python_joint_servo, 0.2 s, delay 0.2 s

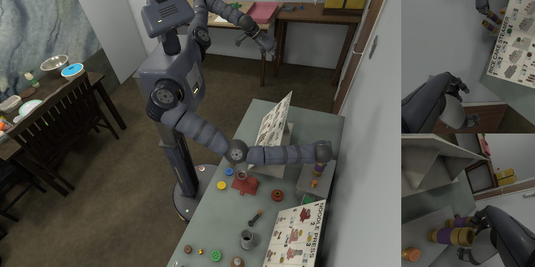R joints 58 10 -41 39 79 -67 -106, 699 -86 1035, 41 9 -91, -23 97 0, 32, tips 14 14 124, 15 79 125, 7 44 68, -10 42 59, -22 41 53. L joints 47 110 -51 138 68 -42 7, 399 399 1241, 22 36 -91, -85 53 0, 32, tips 15 -15 124, 15 -79 126, 6 -43 74, -10 -41 66, -22 -39 59. Torso joints 908. Base. Camera 489 -782 1963, -31 60 -74, 94 29 -15
right.servo_j([1.012, 0.183, -0.717, 0.679, 1.374, -1.171, -1.842])
right.gripper.move(0.032)
right.move_thumb(0.014, 0.014, 0.124)
right.move_index(0.015, 0.079, 0.125)
right.move_middle(0.007, 0.044, 0.068)
right.move_ring(-0.010, 0.042, 0.059)
right.move_little(-0.022, 0.041, 0.053)
left.servo_j([0.818, 1.925, -0.895, 2.409, 1.180, -0.740, 0.129])
left.gripper.move(0.032)
left.move_thumb(0.015, -0.015, 0.124)
left.move_index(0.015, -0.079, 0.126)
left.move_middle(0.006, -0.043, 0.074)
left.move_ring(-0.010, -0.041, 0.066)
left.move_little(-0.022, -0.039, 0.059)
torso.move(0.908)
base.move(0.000, 0.000, 0.000)

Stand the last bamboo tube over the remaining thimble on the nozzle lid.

right.servo_j([0.971, 0.260, -0.721, 0.906, 1.358, -1.226, -1.710])
right.gripper.move(0.033)
right.move_thumb(0.015, 0.014, 0.124)
right.move_index(0.015, 0.080, 0.125)
right.move_middle(0.006, 0.043, 0.074)
right.move_ring(-0.010, 0.041, 0.063)
right.move_little(-0.021, 0.040, 0.058)
left.servo_j([0.819, 1.927, -0.895, 2.412, 1.179, -0.739, 0.131])
left.gripper.move(0.031)
left.move_thumb(0.016, -0.015, 0.124)
left.move_middle(0.006, -0.043, 0.073)
left.move_little(-0.022, -0.039, 0.060)
